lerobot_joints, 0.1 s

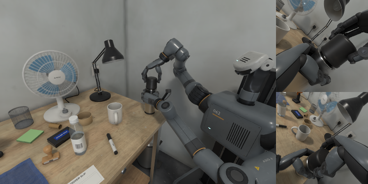R joints 109 132 -55 140 107 -108 71, 322 -382 1111, -1 1 -100, 76 -65 -2, 63, tips 16 8 124, 27 86 125, 6 89 125, -16 80 121. L joints 79 7 -73 96 18 -13 147, 310 -406 1023, -62 -78 -8, -78 62 1, 45, tips 17 -9 123, 26 -71 125, 6 -69 125, -15 -75 121. Torso joints 466. Camera 751 221 1377, -44 -79 -43, -88 48 2
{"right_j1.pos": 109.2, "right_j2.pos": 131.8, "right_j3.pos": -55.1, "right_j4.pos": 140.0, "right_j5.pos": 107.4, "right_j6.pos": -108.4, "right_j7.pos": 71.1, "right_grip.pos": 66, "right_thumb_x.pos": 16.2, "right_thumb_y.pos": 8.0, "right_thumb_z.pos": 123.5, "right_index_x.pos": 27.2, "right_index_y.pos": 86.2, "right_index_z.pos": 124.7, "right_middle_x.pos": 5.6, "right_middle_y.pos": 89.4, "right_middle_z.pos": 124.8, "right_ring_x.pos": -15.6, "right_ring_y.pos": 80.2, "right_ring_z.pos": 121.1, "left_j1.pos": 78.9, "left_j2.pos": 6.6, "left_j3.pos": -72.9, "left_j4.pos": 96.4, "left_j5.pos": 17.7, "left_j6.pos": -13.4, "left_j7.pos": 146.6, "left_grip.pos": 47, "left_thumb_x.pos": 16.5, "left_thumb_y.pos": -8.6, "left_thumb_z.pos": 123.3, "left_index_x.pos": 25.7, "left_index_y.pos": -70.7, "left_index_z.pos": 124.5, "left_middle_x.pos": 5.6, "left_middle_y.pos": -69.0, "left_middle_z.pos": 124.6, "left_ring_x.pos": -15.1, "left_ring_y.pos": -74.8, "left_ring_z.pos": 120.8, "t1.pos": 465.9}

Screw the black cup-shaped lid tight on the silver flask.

{"right_j1.pos": 109.2, "right_j2.pos": 131.9, "right_j3.pos": -55.2, "right_j4.pos": 140.1, "right_j5.pos": 107.3, "right_j6.pos": -108.3, "right_j7.pos": 71.0, "right_grip.pos": 72, "right_thumb_x.pos": 16.2, "right_thumb_y.pos": 3.0, "right_thumb_z.pos": 123.0, "right_index_x.pos": 27.7, "right_index_y.pos": 90.7, "right_index_z.pos": 124.7, "right_middle_x.pos": 5.6, "right_middle_y.pos": 94.4, "right_middle_z.pos": 124.8, "right_ring_x.pos": -16.1, "right_ring_y.pos": 86.7, "right_ring_z.pos": 121.1, "left_j1.pos": 78.8, "left_j2.pos": 6.4, "left_j3.pos": -72.9, "left_j4.pos": 96.3, "left_j5.pos": 17.7, "left_j6.pos": -13.4, "left_j7.pos": 146.6, "left_grip.pos": 31, "left_thumb_x.pos": 17.6, "left_thumb_y.pos": -38.2, "left_thumb_z.pos": 120.5, "left_index_x.pos": 23.6, "left_index_y.pos": -48.5, "left_index_z.pos": 118.5, "left_middle_x.pos": 5.6, "left_middle_y.pos": -57.0, "left_middle_z.pos": 119.8, "left_ring_x.pos": -14.1, "left_ring_y.pos": -67.6, "left_ring_z.pos": 119.5, "t1.pos": 465.8}
